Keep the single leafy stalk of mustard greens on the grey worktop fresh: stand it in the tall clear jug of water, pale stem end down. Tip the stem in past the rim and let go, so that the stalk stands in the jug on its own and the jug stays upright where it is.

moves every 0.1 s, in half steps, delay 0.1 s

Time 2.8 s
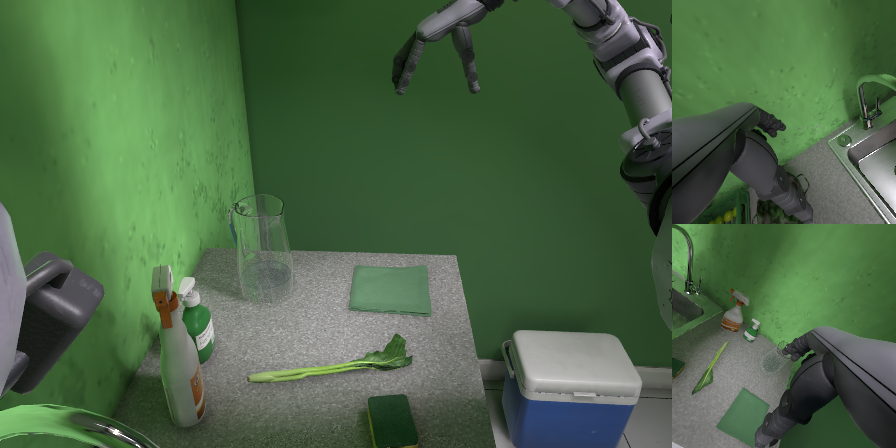C529 R536558464500600500400500507096t515488623i526605624m505606625r484606622l460602603e624553493 L457558260500600500600500492096t515512623i526395624m505394625r484394622l460398603e561512253

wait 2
Rr501490501l500498501
Rr504458494l505476507
Rr505436467l511447495
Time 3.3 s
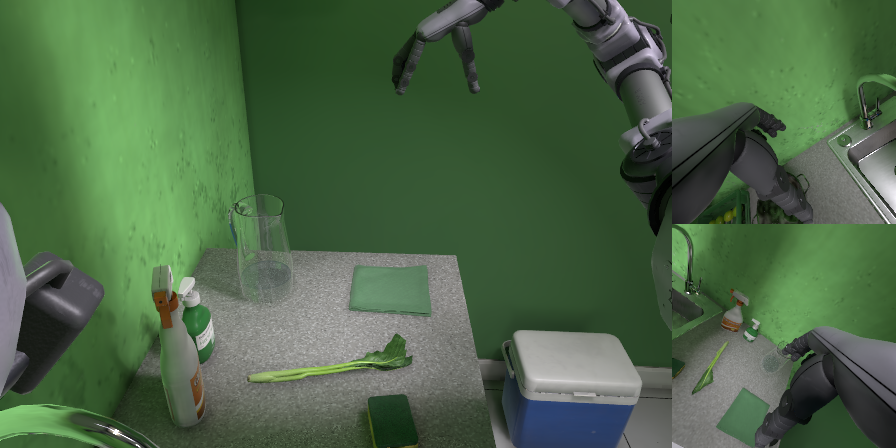C529 R536558464500600500400500507096t515488623i526605624m505606625r484604622l460602603e624553493 L457558260500600500600500492096t515512623i526395624m505394625r484394622l460398603e561512253

Rr504447447l512439468
Rr501475456l508459453
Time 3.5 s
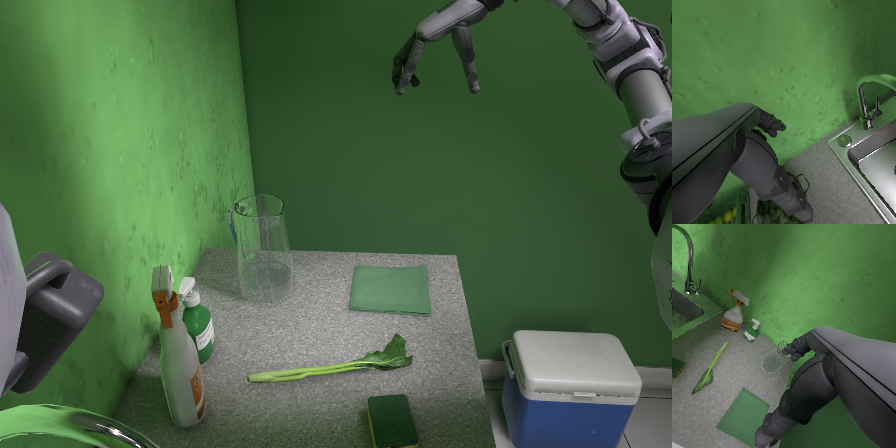C529 R536558464500600500400500507096t515488623i526605624m505606625r488565615l466577610e624553493 L457558260500600500600500492096t515512623i526395624m505394625r484394622l460398603e561512253

Rr500496477l502488464
Rr500499493l499501484
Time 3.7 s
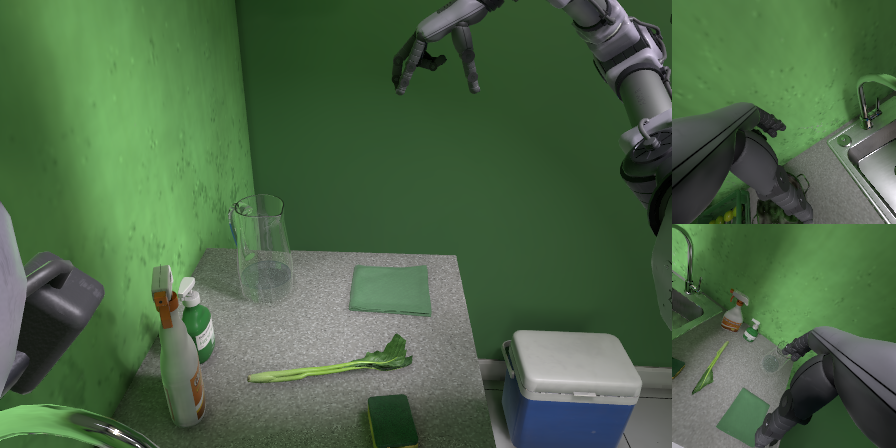C529 R536558464500600500400500507096t515488623i526605624m505606625r489539575l473537578e624553493 L457558260500600500600500492096t515512623i526395624m505394625r484394622l460398603e561512253

Rr500500495l500501494
Rt500503501i500497501m500496500l500500496
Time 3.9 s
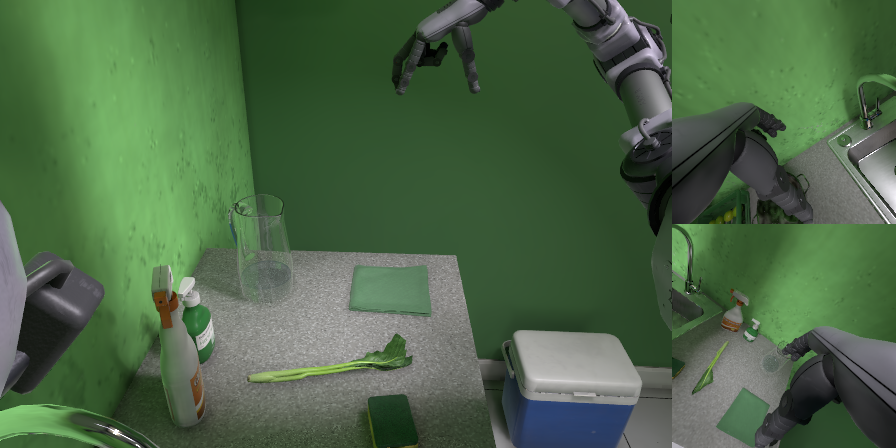C529 R536558464500600500400500507096t515488623i526605624m505606625r489539570l473538563e624553493 L457558260500600500600500492096t515512623i526395624m505394625r484394622l460398603e561512253

R498502499500498500500t500507501i499493501m500493500
R498504499500496500500t500510501i499490501m500490500
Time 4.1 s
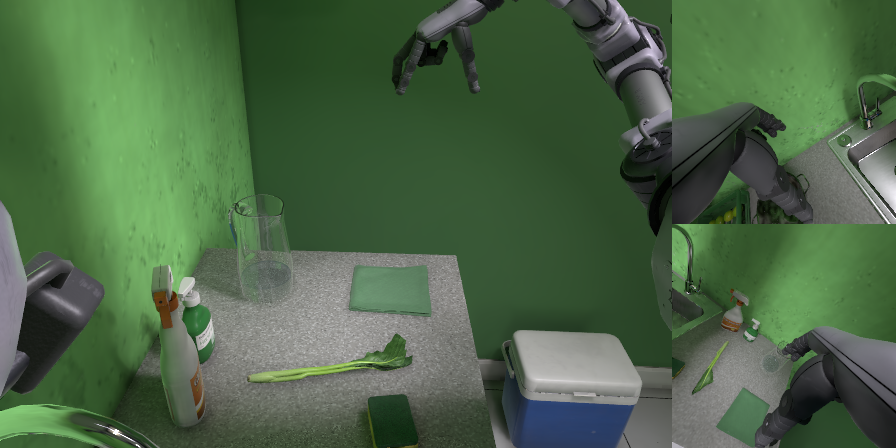C529 R536558464500600500400500507096t515488623i526605625m505606625r489539567l473538561e624553493 L457558260500600500600500492096t515512623i526395624m505394625r484394622l460398603e561512253

Rt500511501i499489500m500489500
Rt500511500i499490500m500489500
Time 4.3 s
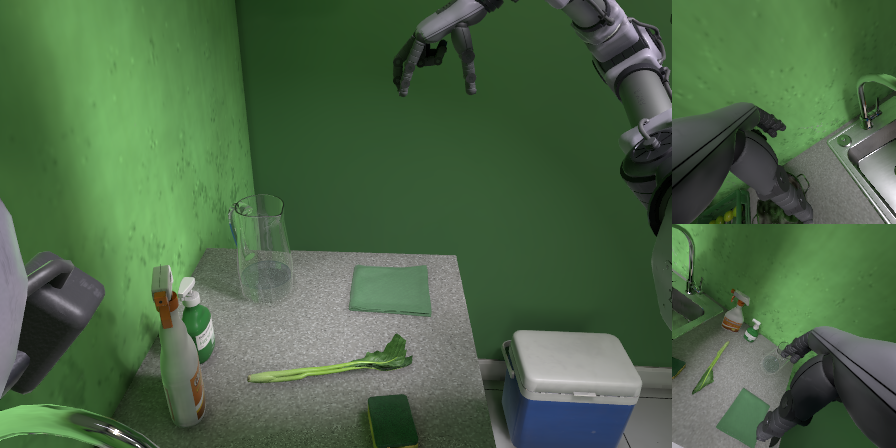C529 R536558464500600500400500507093t515492624i525600626m505601625r489540567l473538560e623555494 L457558260500600500600500492096t515512623i526395624m505394625r484394622l460398603e561512253

Rt500511500i499490500m500489500
Rt500511500i499490500m500489500
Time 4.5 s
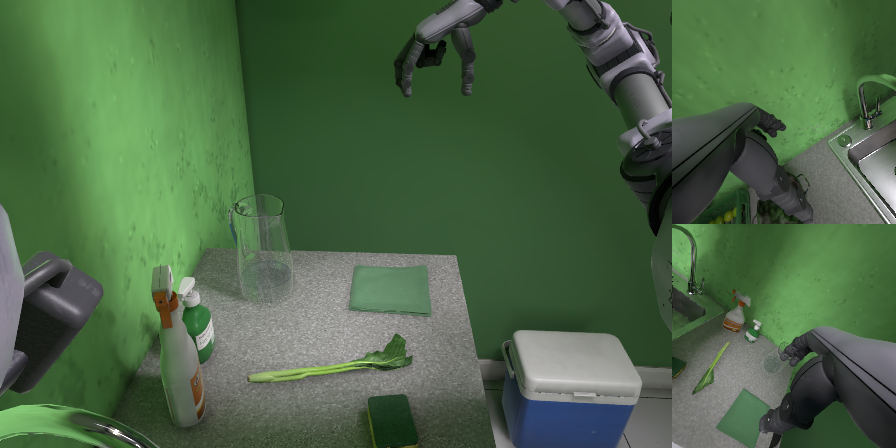C529 R536558464500600500400500506077t515501625i525592626m505593625r489540567l473538559e622556494 L457558260500600500600500492096t515512623i526395624m505394625r484394622l460398603e561512253

Rt500511500i499490500m500489500
Rt500505500i500499500m500498500r500500499
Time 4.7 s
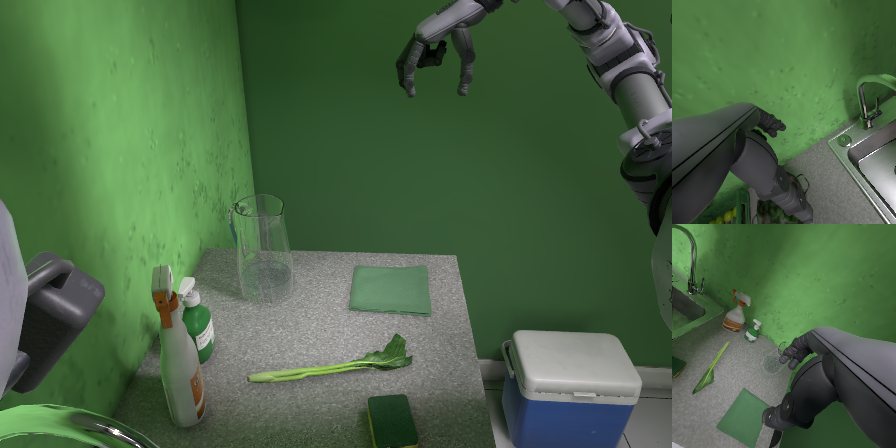C529 R536558464500600500400500506063t515508624i524585626m505586625r489540567l473538559e622556494 L457558260500600500600500492096t515512623i526395624m505394625r484394622l460398603e561512253

Rt500498500i500500499m500499500
R498500500t500499500i500498500m500498500
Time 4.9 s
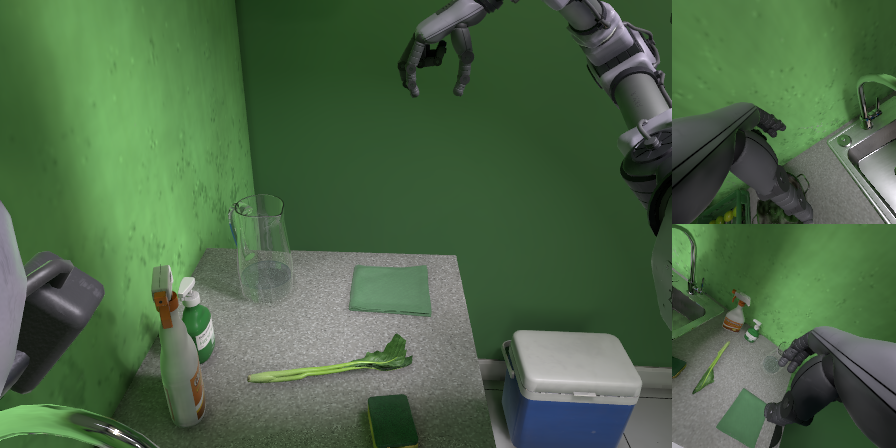C529 R536558464500600500400500506053t515513625i524581626m505581625r489540566l473538559e622556494 L457558260500600500600500492096t515512623i526395624m505394625r484394622l460398603e561512253

R494506499501494498500t500503500i500495500m500495500
R489514496503486497500
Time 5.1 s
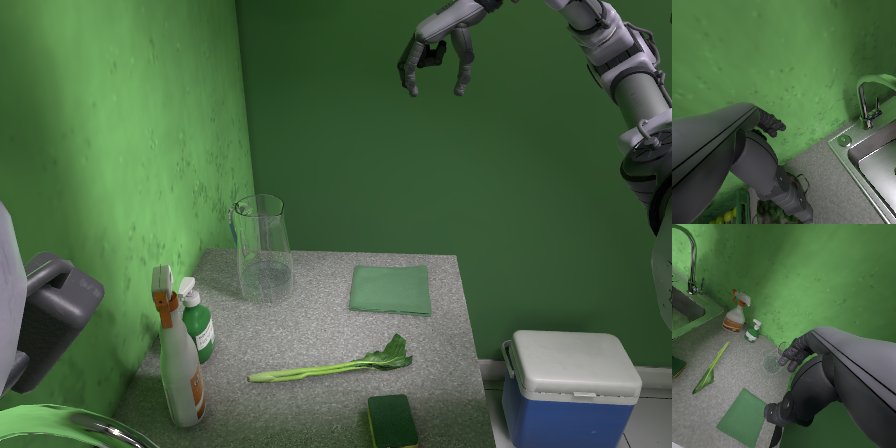C529 R536558464500600500400500506056t515511625i524582625m505581625r489540566l473538559e623555494 L457558260500600500600500492096t515512623i526395624m505394625r484394622l460398603e561512253

R482524492503478497500t500505500
R472534488503468497500t500511499i500494499m500494499r500501499l500500499
